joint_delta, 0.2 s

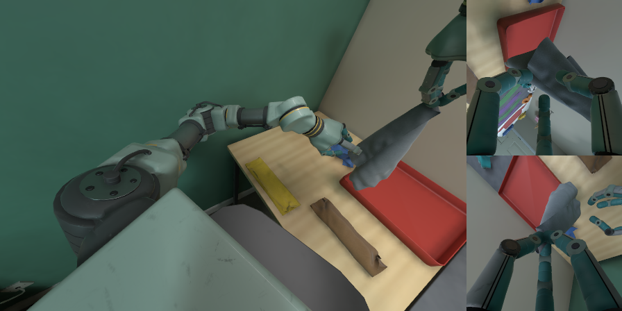R joints 132 -1 -128 56 -95 116 103, 591 -89 414, 17 -33 -93, 21 93 -29, 0, tips 0 -6 148, 7 2 149, -7 6 149. L joints 66 33 -65 113 -144 60 69, 572 -14 224, 53 -69 -50, 84 33 43, 37, tips 0 26 147, 23 -13 146, -23 -13 146. Torso joints 361. Base. Camera 86 50 590, 49 41 -77, 64 -77 0

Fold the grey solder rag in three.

R500500500500500500500506t500513493i482492488m518488488 L500500500500500500500501t500500500i500500500m500500500 B500500500
